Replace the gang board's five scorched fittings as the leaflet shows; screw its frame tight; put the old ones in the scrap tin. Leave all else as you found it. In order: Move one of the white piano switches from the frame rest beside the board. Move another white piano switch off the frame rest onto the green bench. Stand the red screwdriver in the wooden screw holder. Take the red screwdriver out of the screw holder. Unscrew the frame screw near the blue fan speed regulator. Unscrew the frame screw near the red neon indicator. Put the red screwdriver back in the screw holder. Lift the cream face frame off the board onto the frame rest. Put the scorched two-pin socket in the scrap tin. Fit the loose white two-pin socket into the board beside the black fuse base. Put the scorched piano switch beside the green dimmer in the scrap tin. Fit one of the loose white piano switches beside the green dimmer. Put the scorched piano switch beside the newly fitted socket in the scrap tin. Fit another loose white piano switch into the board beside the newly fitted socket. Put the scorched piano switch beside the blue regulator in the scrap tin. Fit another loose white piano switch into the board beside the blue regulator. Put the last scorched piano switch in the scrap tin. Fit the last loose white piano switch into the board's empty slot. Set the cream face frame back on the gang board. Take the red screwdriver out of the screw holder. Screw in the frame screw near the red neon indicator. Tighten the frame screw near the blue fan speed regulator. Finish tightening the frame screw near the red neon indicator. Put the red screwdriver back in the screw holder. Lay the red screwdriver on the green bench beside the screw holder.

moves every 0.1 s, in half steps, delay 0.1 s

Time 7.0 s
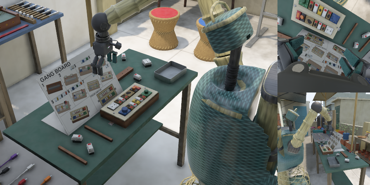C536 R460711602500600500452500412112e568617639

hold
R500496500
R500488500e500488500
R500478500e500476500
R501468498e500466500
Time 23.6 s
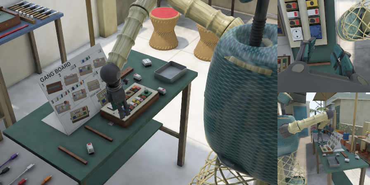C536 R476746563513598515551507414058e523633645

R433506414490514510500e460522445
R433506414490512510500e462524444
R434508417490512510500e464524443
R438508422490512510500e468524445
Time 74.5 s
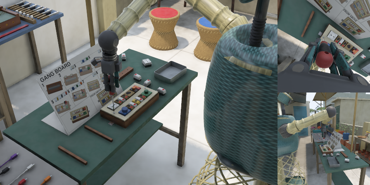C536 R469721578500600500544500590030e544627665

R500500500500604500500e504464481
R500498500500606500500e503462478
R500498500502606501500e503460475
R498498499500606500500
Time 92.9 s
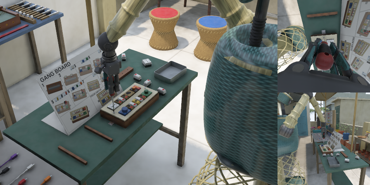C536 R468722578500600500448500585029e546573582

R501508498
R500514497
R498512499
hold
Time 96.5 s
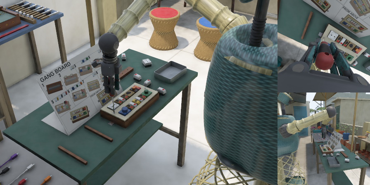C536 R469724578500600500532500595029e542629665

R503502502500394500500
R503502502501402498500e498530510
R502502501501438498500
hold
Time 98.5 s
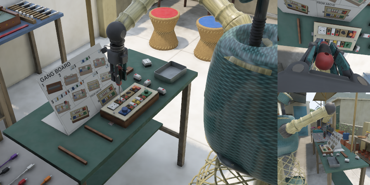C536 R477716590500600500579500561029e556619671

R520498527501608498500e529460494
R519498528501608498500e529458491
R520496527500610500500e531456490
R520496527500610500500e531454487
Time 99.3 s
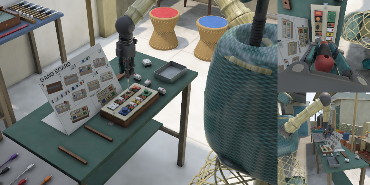C536 R486715602500600500555500417029e570601667

R522496528502608501500e526448467
R519496528502608501500e525448464
R520496527501608498500e522448459
R520498527501608498500e519448452
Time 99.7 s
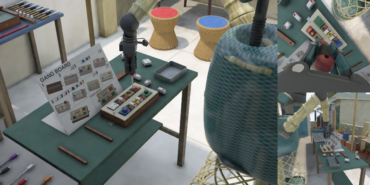C536 R490715608499600500476500403029e576590661

R520498527500610500500e518446447
R520496527500610500500e516446443
R519494528501608498500e512448438
R519498528501608498500e507452431
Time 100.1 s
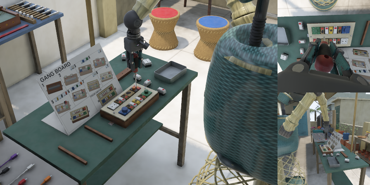C536 R495714615500600500412500452029e580578650

R520498527503608500500e505452427
R520496527503608500500e501456425
R520496527500608500500e498460423
R520496527500608500500e495466423
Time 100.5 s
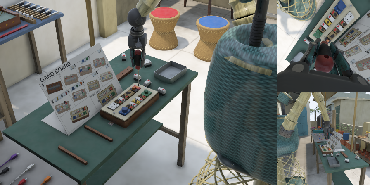C536 R499714621500600500405500531029e581568635

R519496528501608498500e491470423
R520498527501608498500
R520502524501600498500e469478395
R517504522501586498500e454484377
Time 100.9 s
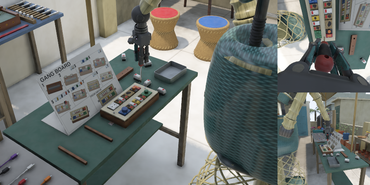C536 R504713627500600499458501591029e579562618

R510512514503560500500e450498401
R506520509503536500500e458506438
R504516505500516500500e474506472
hold
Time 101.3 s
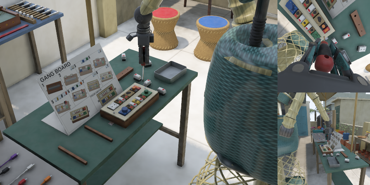C536 R506716630500600500505500600029e569561598

hold
hold
hold
hold
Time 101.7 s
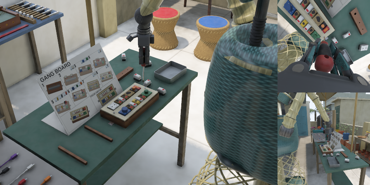C536 R507716631500600500507500600029e568561597

R510520500e486508495
R518538498e473514493
R513540499e473514500
R504530501
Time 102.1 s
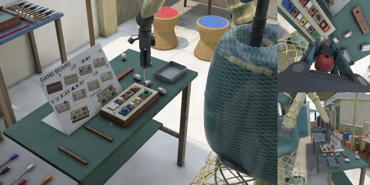C536 R508721631500600500507500600029e565563597

R502524501
R500516500
R501512498
hold
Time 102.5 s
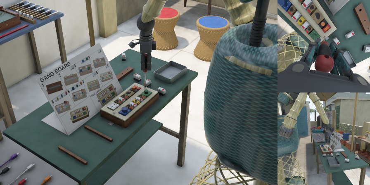C536 R509725631500600500507500600029e562565598

hold
R498512503498454499500
R498510506500408500500
R497510508497390500500e529506591
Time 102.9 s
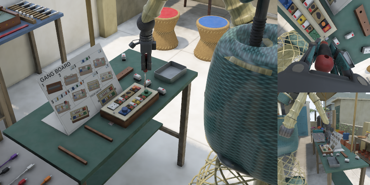C536 R509725631500600500494500600029e562565600

R494510508497388500500e533510599
R494510505497386500500
R493510503499386502500
R493510500499388502500e530522590
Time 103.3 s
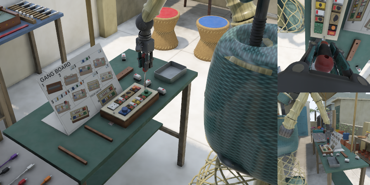C536 R508725633501600500422500563029e569566617

R494510498497388500500
R496510499497386500500
R497510498497386500500e534538595
R498508496497388500500e534546597
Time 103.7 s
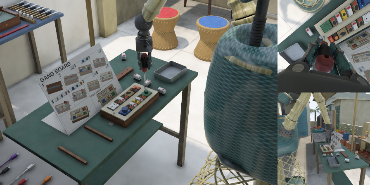C536 R507725632500600501401500484029e577570634

R498508499497388500500e532550596
R500508500498388499500e532554594
R501508498498388499500e529558587
R501506498498386499500e528558578
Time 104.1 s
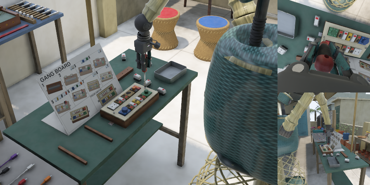C536 R506726632500600500446500416029e584579653

R503506500501386498500e524558573
R504506501501388498500
R503504502501388498500
R500504503501388498500e516554553
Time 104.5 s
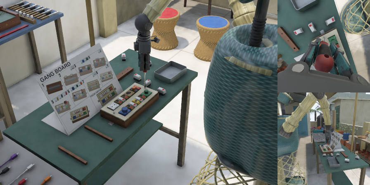C536 R506726631499600500526500403029e591591669

R500504503503388500500
R500504503502388501500e513548541
R499504502502392501500
R499504502502394501500e507542532
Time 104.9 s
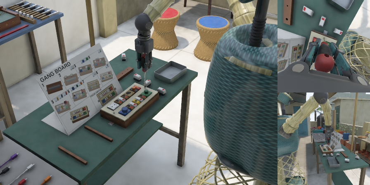C536 R507726631500600499589500454029e595602679

R499504502502392501500
R499504502502392501500e509540529
R499504502502392501500
R499504502502394501500e507536522
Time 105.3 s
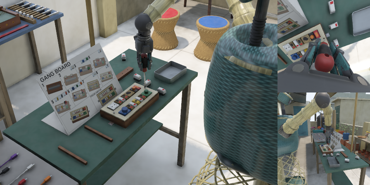C536 R507726631500600500595500532029e597610685

R500504503502394501500
R500504503502392501500e505532518
R502502501503392500500
R500502503503416500500e500522510
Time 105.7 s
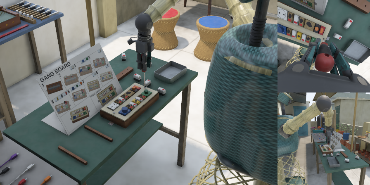C536 R507726631500600499543501590029e599617690

R500502503503460500500
R500502503503490500500
hold
hold
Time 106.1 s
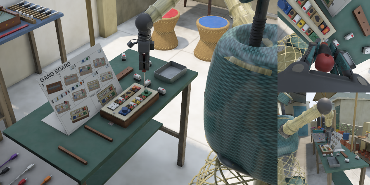C536 R507726631499600498507502600029e600621692

R498496499
R500490497504506498500
R500488497503544500500
R498492499503584500500e496472485
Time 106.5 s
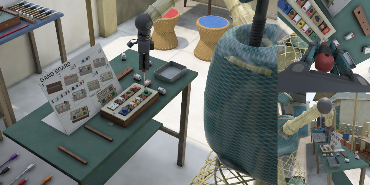C536 R507725631500600499509501600029e599620691

R500498500502602501500e496474485
R500500503500606500500
R503500502500606500500e498468482
R502498501500604500500
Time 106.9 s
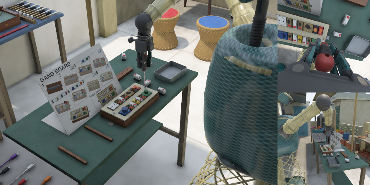C536 R507725631500600500571500570029e598613688

R503498500500606500500e496464478
R503498500500606500500
R503498500500606500500e491462471
R501498498500606500500
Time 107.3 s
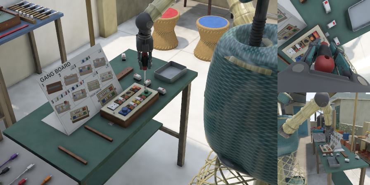C536 R507725631500600500600500498029e597606683

R501498498501606498500e488458465
R504500498501608498500
R502500497500610500500e485450455
R502498497502612501500e481448450
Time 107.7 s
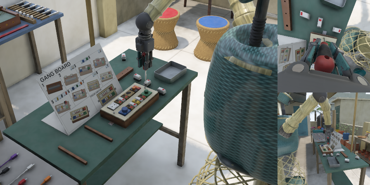C536 R508725631500600500568500427029e595596675

R502498497501612498500
R501500496500610500500
R499500494500610500500e472448429
R499498494500612500500
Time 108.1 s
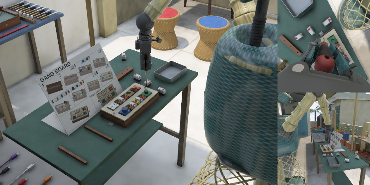C536 R508725631500600500491500400029e590585662

R500498497501612498500e468452421
R500498497501610498500
R497500498500610500500e462458415
R497500498500610500500e462464415
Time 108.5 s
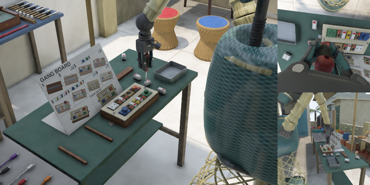C536 R508725630500600500420500440029e583574645

R498498499501610498500e462470415
R498498499501610498500
R497500498500610500500e464480416
R496500499502612501500e465486421
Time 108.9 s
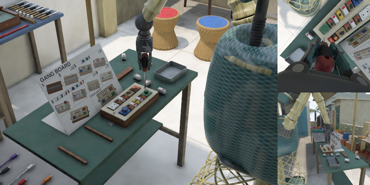C536 R507724630501600500402501519029e574567626

R499500502501610498500
R499498502501610498500
R499500502501610498500e467498423
R497500500500610500500
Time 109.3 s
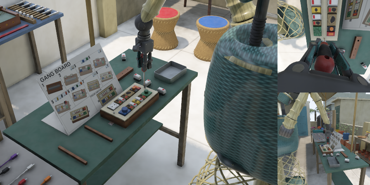C536 R507725630500600500449500586029e566565609

R499500502502586501500
R500498503502540501500
R500498500500510500500
hold
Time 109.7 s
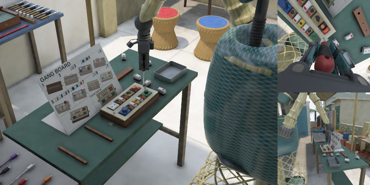C536 R506724631500600500506500600029e561565597

hold
R507504497
R514508498
R511514498
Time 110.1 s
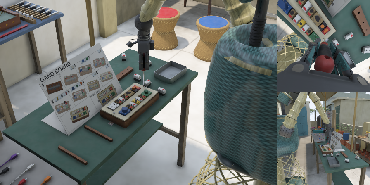C536 R507725631500600500507500600029e561565597

R504516501
R501512498
hold
hold
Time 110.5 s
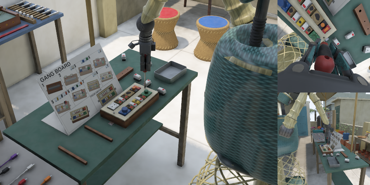C536 R508726631499600501507500600029e561565598

R501500498
R501492498
hold
R500498500
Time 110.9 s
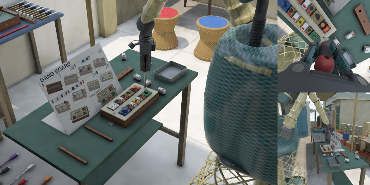C536 R508726631499600500507500600029e561565597

R497508500
R497516500e490508515
hold
hold
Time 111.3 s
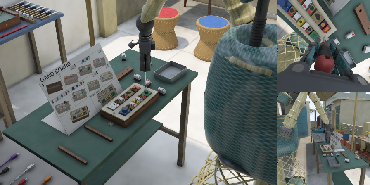C536 R508726631500600500507500600029e561565598

hold
R500506500
R498498499
hold
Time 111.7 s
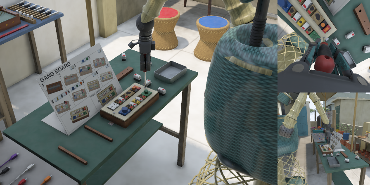C536 R508726631500600500507500600029e561565598

R500502500
R501510498
R500514500
hold
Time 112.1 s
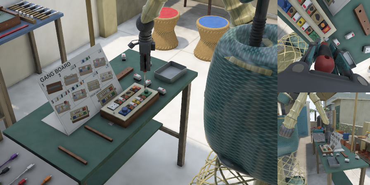C536 R508726631499600500507500600029e561565598

R501510498
hold
hold
R499508502498456499500
R498508503498412499500e519504567
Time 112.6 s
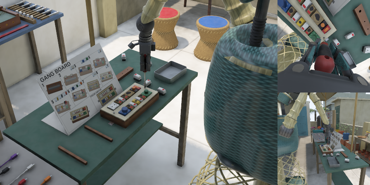C536 R508726631499600500507500600029e561565598

R498506503498396499500e528504581
R498506503497396500500
R499506502497394500500
R497506500496394502500e533514585
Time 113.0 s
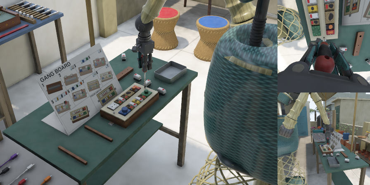C536 R507726631501600501441500580029e566566611

R497506500496394502500e535518589
R498506499497394500500e534522590
R498506499499394502500
R498506499499394502500e533530589
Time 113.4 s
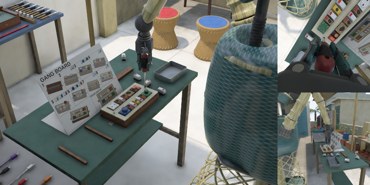C536 R507726631501600500401500515029e573569628

R500504500497394500500
R499504502497396500500e536542594
R500504500497396500500
R500504500498394499500e532552586
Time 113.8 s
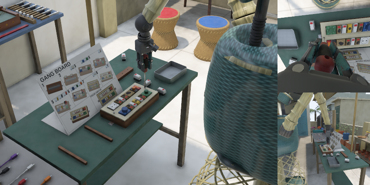C536 R507727631500600501420500441029e581575645

R500504500498394499500
R502504501498394499500e531556578
R502504501500394500500
R502504501500394500500e523556565
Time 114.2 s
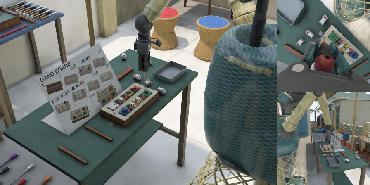C536 R507727631500600500485500401029e588585662

R499502502501394498500
R499502502500394500500e518552552
R499502502500396500500
R499502502502396501500e516548540
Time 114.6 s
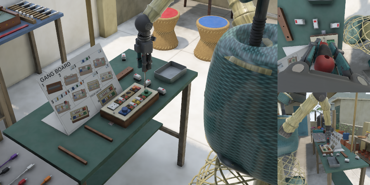C536 R507727631500600499560499420029e592596674

R499502502502394501500
R499500502500402503500
R499492502500438503500e513522519
R499484502502484501500
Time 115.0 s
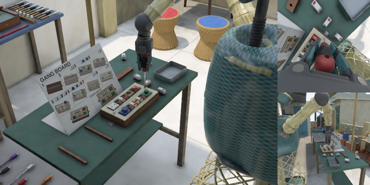C536 R507727631500600499599500483029e595605682

R498486499502540501500
R500494497500582500500e493466475
R501498498500600500500
R500500500500604500500e487458464
